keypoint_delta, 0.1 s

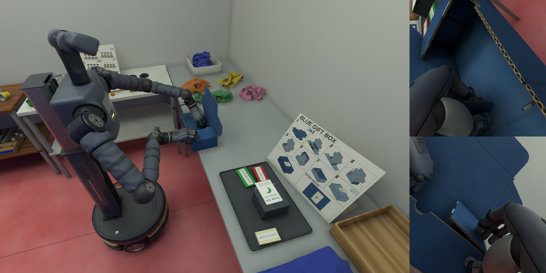R -84 790 869, 61 77 18, 70 -63 33, 37, tips 14 25 123, 19 77 125, 4 76 125, -12 74 122, -28 76 109. L -45 848 1073, 27 94 19, -39 -7 92, 0, tips 18 -35 124, 20 -48 125, 5 -44 122, -12 -44 120, -25 -48 109. Base. Camera 867, -1 66 75, 100 2 0

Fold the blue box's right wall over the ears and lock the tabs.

R520500511467515482471527511t501496501i502500500m500501501r500499500l500500500 L502521503493502501493503501t501471488i499515493m500502499r500500500l497500500 B500500500
